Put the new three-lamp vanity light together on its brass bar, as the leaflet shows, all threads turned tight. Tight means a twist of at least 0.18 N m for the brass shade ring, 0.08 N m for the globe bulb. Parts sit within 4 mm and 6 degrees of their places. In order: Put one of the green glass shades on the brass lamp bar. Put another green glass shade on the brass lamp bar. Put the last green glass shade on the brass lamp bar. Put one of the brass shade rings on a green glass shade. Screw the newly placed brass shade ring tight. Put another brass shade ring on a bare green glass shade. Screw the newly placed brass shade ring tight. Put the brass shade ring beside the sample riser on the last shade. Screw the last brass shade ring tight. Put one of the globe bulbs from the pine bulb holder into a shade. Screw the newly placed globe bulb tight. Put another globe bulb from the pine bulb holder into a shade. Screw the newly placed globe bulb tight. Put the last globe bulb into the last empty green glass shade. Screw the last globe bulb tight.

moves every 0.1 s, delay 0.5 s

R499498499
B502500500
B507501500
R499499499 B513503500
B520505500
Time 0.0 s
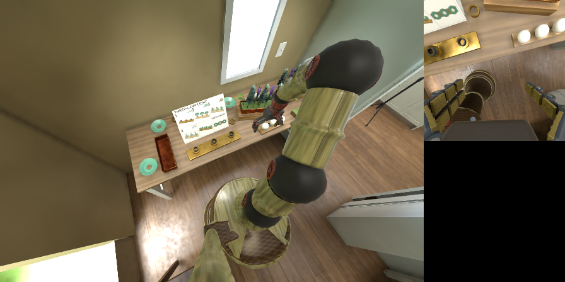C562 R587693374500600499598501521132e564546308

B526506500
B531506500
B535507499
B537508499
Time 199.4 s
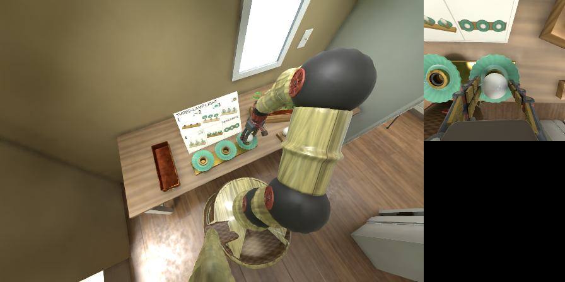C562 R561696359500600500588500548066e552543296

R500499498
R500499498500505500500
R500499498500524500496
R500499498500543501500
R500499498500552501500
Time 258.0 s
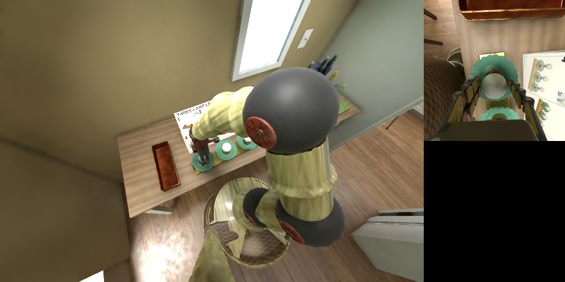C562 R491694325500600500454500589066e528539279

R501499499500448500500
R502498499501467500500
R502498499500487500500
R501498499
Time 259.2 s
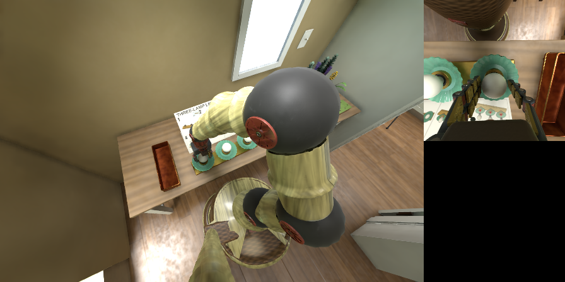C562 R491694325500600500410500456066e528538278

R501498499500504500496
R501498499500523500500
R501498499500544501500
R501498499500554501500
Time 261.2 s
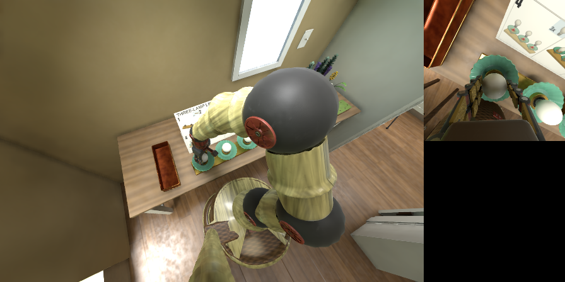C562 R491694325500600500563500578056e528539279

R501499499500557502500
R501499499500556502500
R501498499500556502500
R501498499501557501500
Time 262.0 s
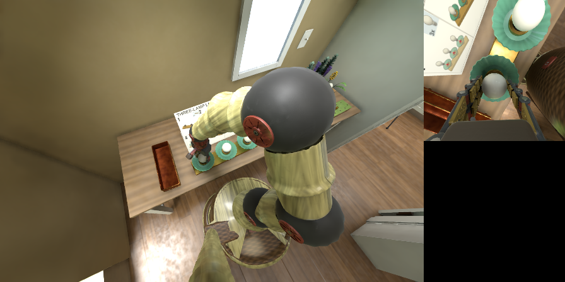C562 R491695325501600500572499431056e527539279

R501498499501553501500
R501498499501534501500
hold
R501498499500502500500
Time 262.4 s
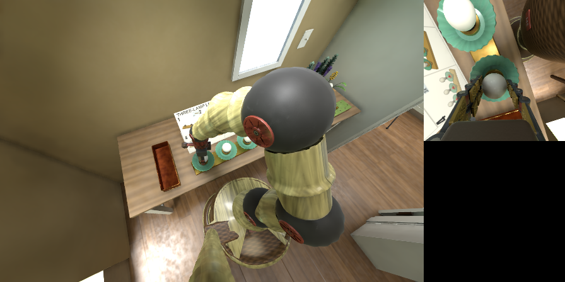C562 R491695325501600499497499400056e527539279

hold
R501498499500500500510
hold
hold
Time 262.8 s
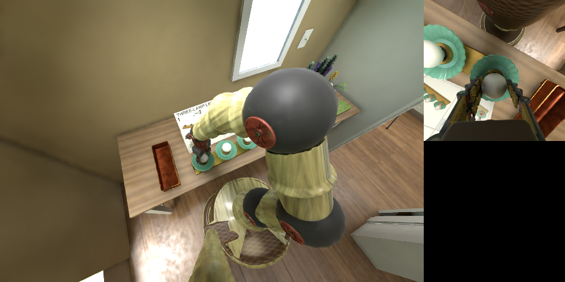C562 R491695325500600500441500420056e528539279

hold
hold
hold
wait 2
R501499500500496500500
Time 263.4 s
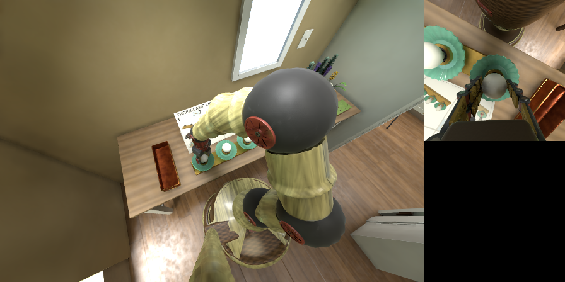C562 R491695325500600500440500420056e528539279

R501499500500477500500
R501499499500456499500
R501498499501446499500
R501498499501444500500
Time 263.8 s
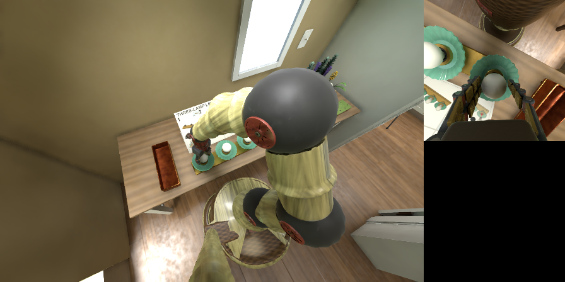C562 R491695325500600500440500420066e528539279

R502498499500444500500
R502499499500444499500
R501499500500443499500
R501498500500443500500
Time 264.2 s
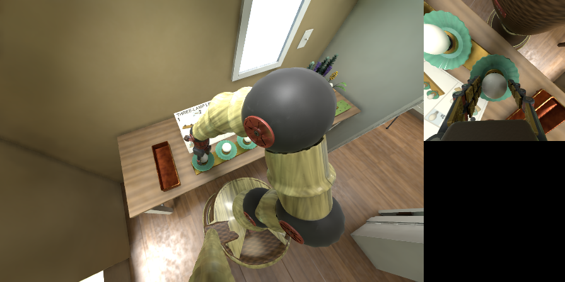C562 R491695325500600500469500405066e527539279

R501498500500444500500
R502498499501444500500
R501499499501444499500
R501499499500444499500
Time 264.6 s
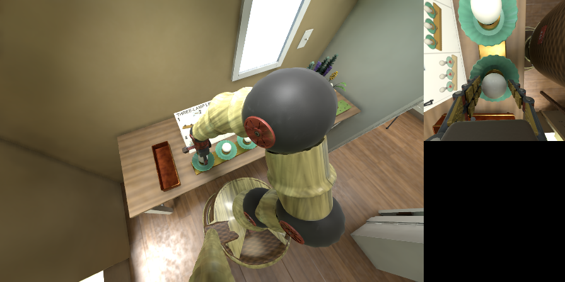C562 R491695325500600500548500412066e527539279

R501499499500444499500
R501498500500444500500
R502498499500443500500
R502498499501443500500
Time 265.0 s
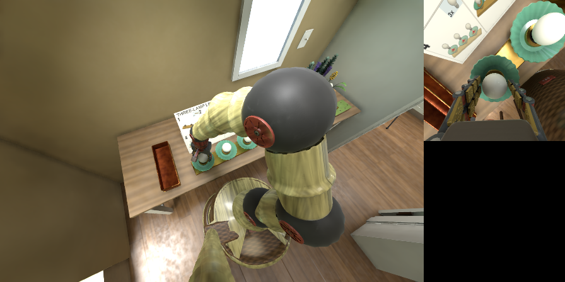C562 R491695325500600500597500477066e528539279

R501499499501444500500
R501499499501444499500
R501499499500444499500
R501498499500444499500
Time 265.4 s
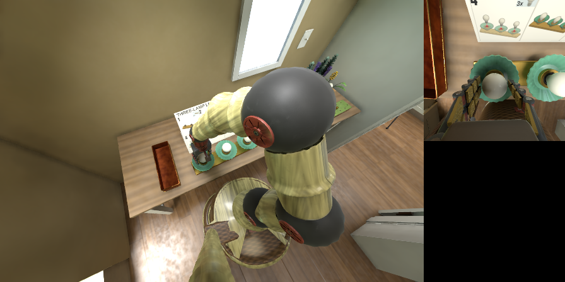C562 R491695325500600500583500555066e528539279

R501498500500444500500
R501498499501444500500
R501499499501444500500
R501499499501443499500
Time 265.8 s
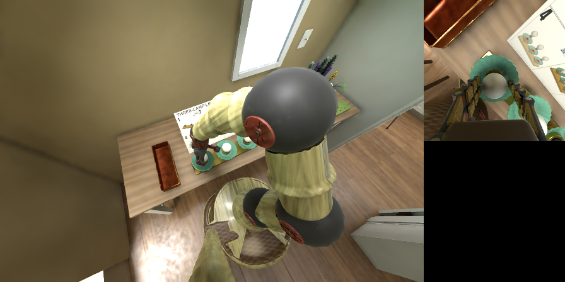C562 R491695325500600500515500599066e527539279

R501499499500443499500
R501498499500444500500
R502498500500444500500
R502498500501448500500
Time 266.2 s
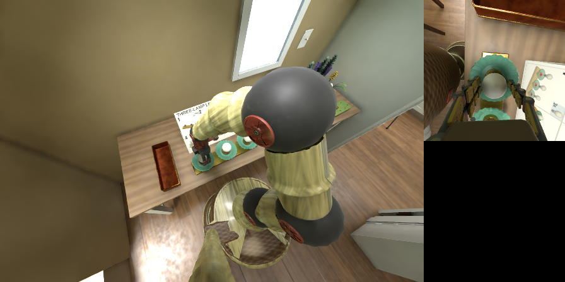C562 R491695325500600500438500578066e528539279

R501498499501467500500
R501499499500487500500
R501499499
R501499499500501500487
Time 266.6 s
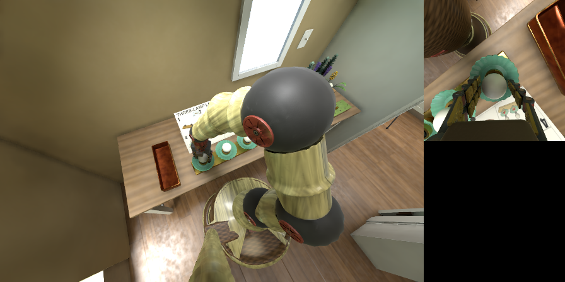C562 R491695325500600500400500507066e527539279

R501498499
R501498499500500500500
hold
hold
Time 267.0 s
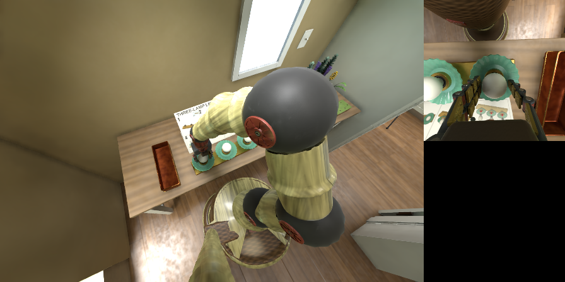C562 R491695325500600500409500458066e528539279

hold
hold
hold
R501499499500504500500
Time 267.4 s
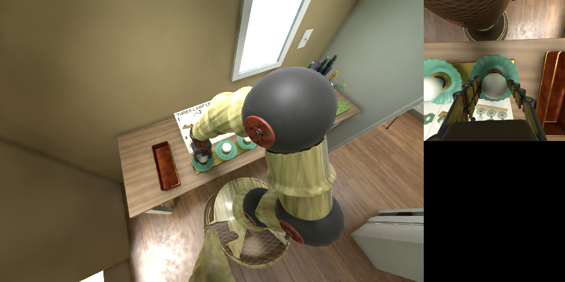C562 R491695325500600500409500458066e528539279

R501499499500523500496
R501499499500544501500
R501499499500554501500
R501499499500556501500
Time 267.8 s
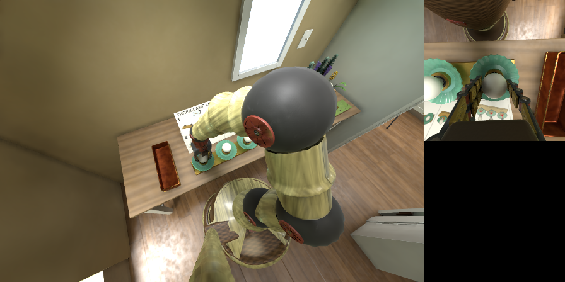C562 R491695325500600500409500458056e527539279

R501499499499557501500
R501499499499557501500
R501499499500556501500
R501499499500556501500
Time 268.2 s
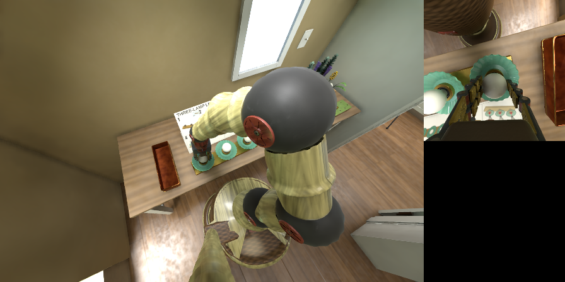C562 R491695325500600500401500489056e527539279

R501499499500557501500
R501499499500557501500
R501499499501556501500
R501499499501556501500
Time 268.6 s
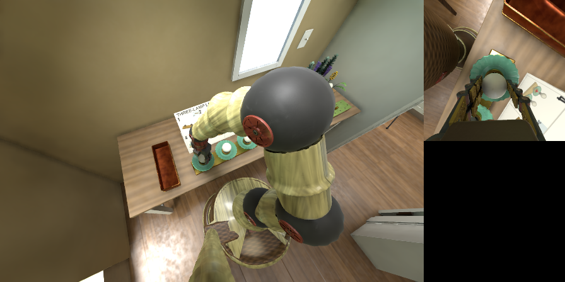C562 R491695325501600500425501566056e527539279

R501499499500557501500
R501499499500557501500
R501499499500556501500
R501499499500556501500
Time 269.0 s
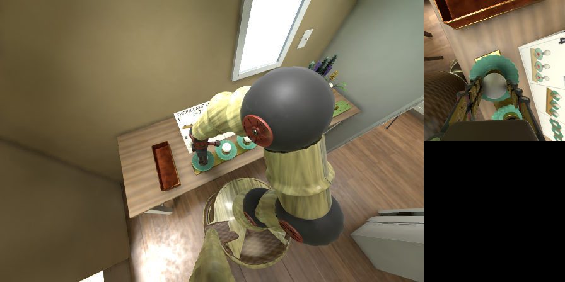C562 R491695325501600500498500600056e527539279

R501499499500557501500
R501499499500557501500
R501499499500556502500
R501499499500556502500
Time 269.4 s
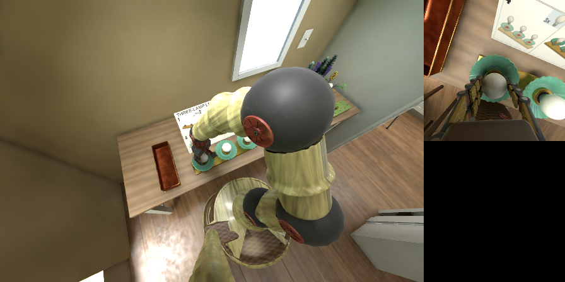C562 R491695325500600500572499569056e527539279

R501499499500557502500
R501499499500557502500
R501499499500556502500
R501499499501556501500
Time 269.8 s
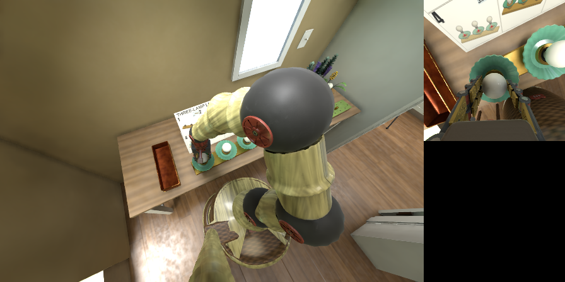C562 R491695325501600500600499493056e527539279

R501499499501557501500
R501499499501557501500
R501499499501556501500
R501499499500552501500
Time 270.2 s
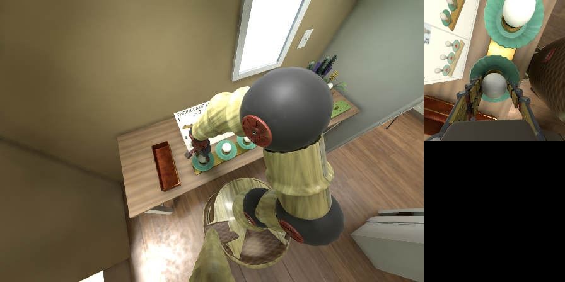C562 R491695325501600500563499422056e527539279

R501499499500533500500
R501499499500513500500
hold
hold
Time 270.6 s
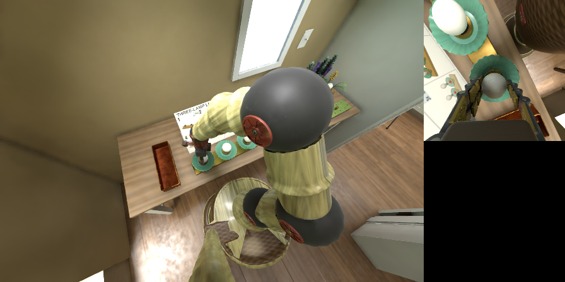C562 R491695325500600500485500401056e527539279

hold
hold
R501499499500500500510
hold
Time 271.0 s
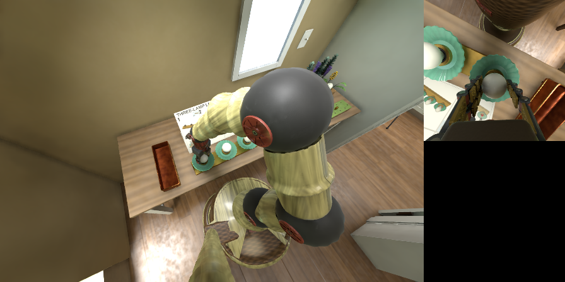C562 R491695325500600500439500421056e527539279

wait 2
R501498500
hold
R501498500500488500500
R501498499500466500500
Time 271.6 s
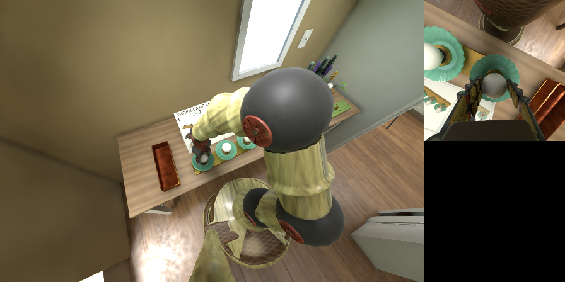C562 R491696325500600500439500421057e527539279

R501498499501450500500
R501498499501445500500
R502499499500444499500
R502499499500444499500
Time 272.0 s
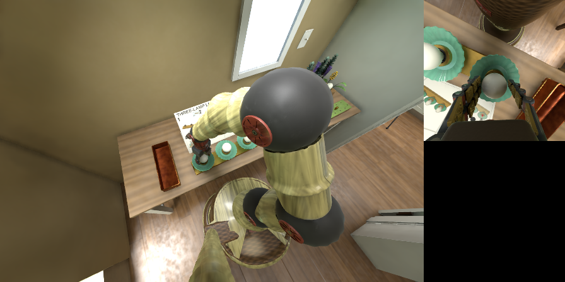C562 R491695325500600500440500420066e527539280

R501499500500445500500
R501498500500445500500
R501498499501444500500
R501498499501444500500
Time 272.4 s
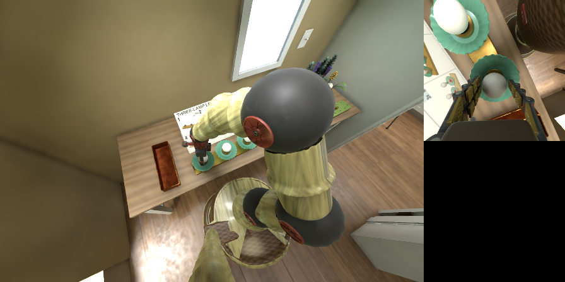C562 R491695325500600500507501400066e527539279

R502499499500445499500
R502499499500445499500
R501499500500445499500
R501498500501444500500
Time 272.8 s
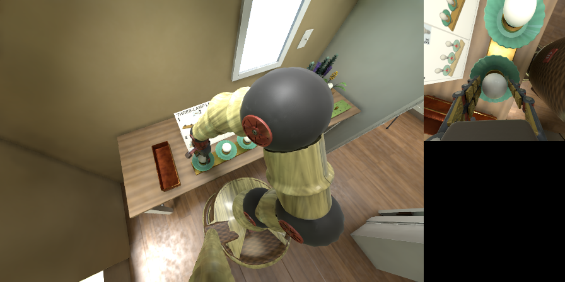C562 R491695325500600500577500436066e527539280

R501498499501444500500
R501498499500445500500
R501499499500445499500
R501499500501444499500
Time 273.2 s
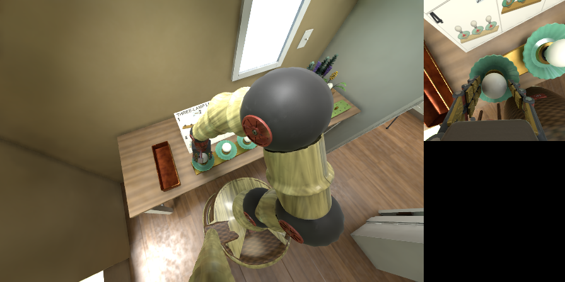C562 R491696325500600500599500513066e527539280

R501499499501444500500
R502498499500445500500
R502498499500445499500
R501498500501445499500
